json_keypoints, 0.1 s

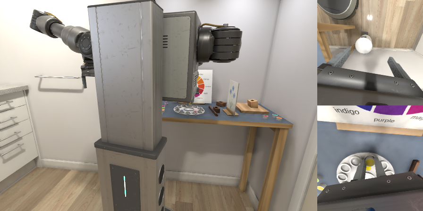R 600 -93 847, 0 0 -100, 48 -88 0, 25. L 343 533 974, 0 0 -100, 0 100 0, 110. Base. Camera -554 -239 1170, 91 30 -28, 32 -95 0
{"right": {"points": [599.8, -93.0, 967.0, 589.0, -73.2, 847.1, 610.5, -112.7, 847.0]}, "left": {"points": [342.9, 532.7, 1093.8, 342.9, 597.6, 973.8, 342.9, 467.6, 973.9]}, "base": [0.0, 0.0, 0.000]}

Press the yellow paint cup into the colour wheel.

{"right": {"points": [599.3, -93.3, 966.9, 585.4, -67.8, 846.9, 613.1, -118.7, 846.9]}, "left": {"points": [343.0, 532.6, 1093.8, 343.0, 597.5, 973.8, 343.0, 467.5, 973.9]}}
